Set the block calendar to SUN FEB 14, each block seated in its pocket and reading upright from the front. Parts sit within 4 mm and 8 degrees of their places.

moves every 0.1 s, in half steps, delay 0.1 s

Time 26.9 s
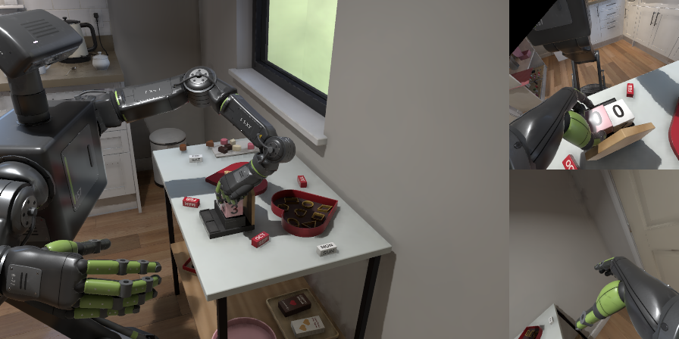C528 R457593356565537566575486435096t515488623i521606624m504606625r487607622l472604602e383652338 L485654491491591540594495532028t516482624i515423625m506455563r490457556l478458550e464583524

L499510503t500486498i501515498
L499506503t500495500i500505500
Lt500501500i500499500
Lt500503500i500497500
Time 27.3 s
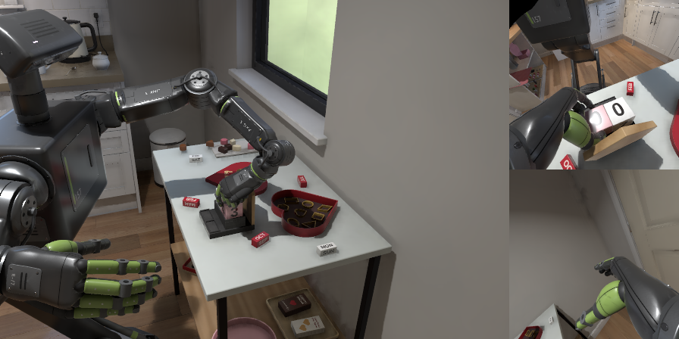C528 R457593356565537566575486435096t515488623i521606624m504606625r487607622l472604602e383652338 L485656491491591540594495532029t515483624i515421626m506455563r490457556l478458550e464585523

Lt500505500i500496500
hold
hold
Lt500504500
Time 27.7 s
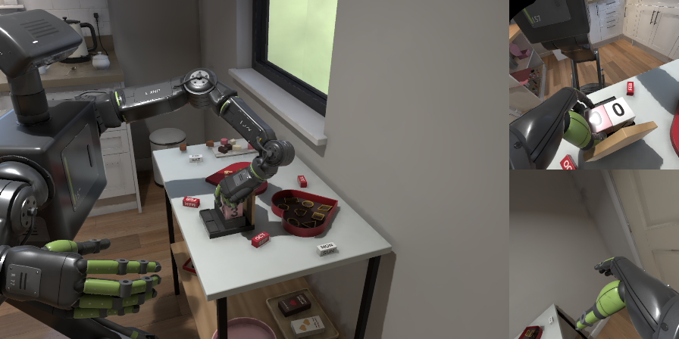C528 R457593356565537566575486435096t515488623i521606624m504606625r487607622l472604602e383652338 L485656491492591540595495532034t515485624i515418626m506455563r490457556l478458550e464585523

hold
Lt500504500
hold
Lt501504499
Lt501504499
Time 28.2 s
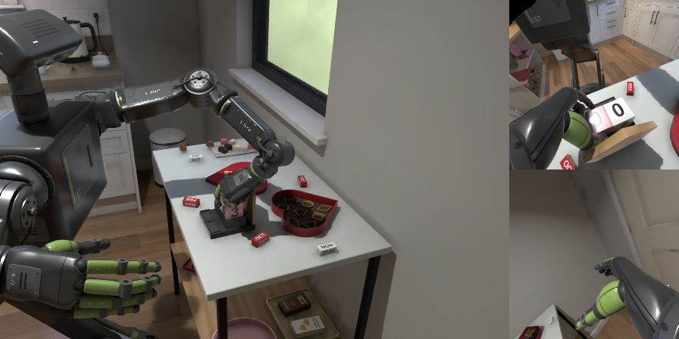C528 R457593356565537566575486435096t515488623i521606624m504606625r487607622l472604602e383652338 L485656491491591540594495532036t515487624i515417626m506455563r490457556l478458550e464585523

hold
hold
L499486503t500503500
L498474501
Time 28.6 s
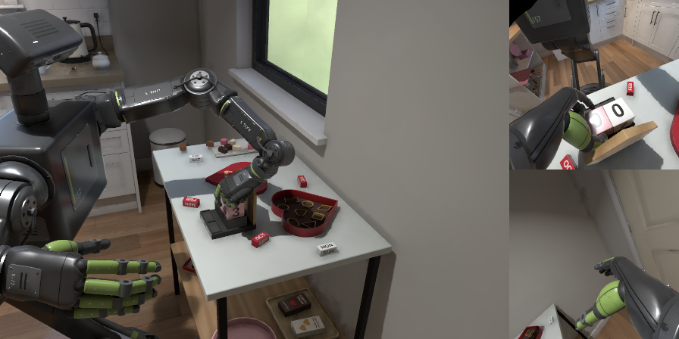C528 R457593356565537566575486435096t515488623i521606624m504606625r487607622l472604602e383652338 L485656491491591540594495532037t516488624i515417626m506455563r490457556l478458550e464585523

L496460500
L489448498
L479428495t500500501m500500501
L473414491t499499501m500501505r500500503l500501501
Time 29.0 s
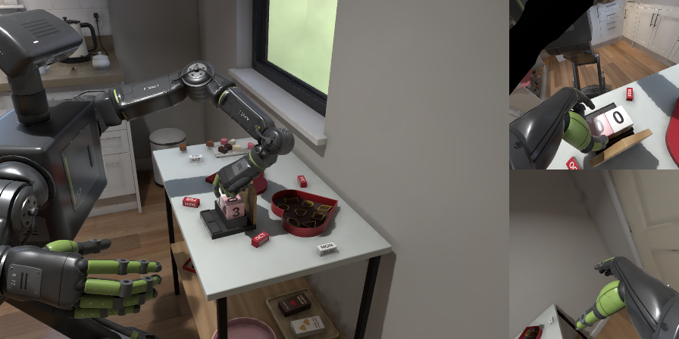C528 R457593356565537566575486435096t515488623i521606624m504606625r487607622l472604602e383652338 L484646491491591540594495532040t516491624i515417626m506455563r490457556l478458550e463580525

L476410492m500502507r500502506l501502505
L483414496t499498500m500501508r500504505l501503505e481452501
L491428499t500499500m500500506r500502505l501501506
L496448501r500501505l500501504
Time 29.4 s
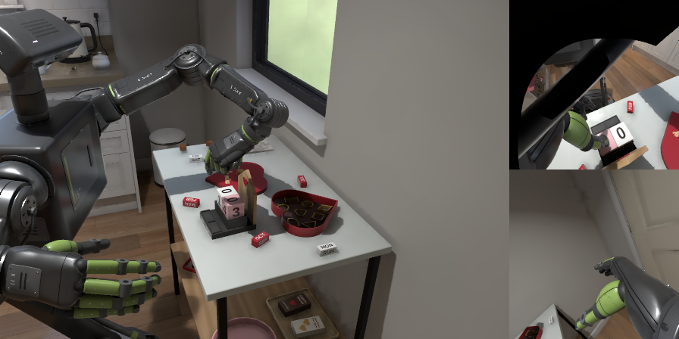C528 R457593356565537566575485435096t515488623i521606624m504606625r487607622l472604602e383652338 L479625489492591540594494532037t515489625i515417626m506457572r490460562l479461556e458567526

L499474503500500500500m500500502r500499503l500500503
Lr500500502l500500502
hold
hold
L498498501 B499499503
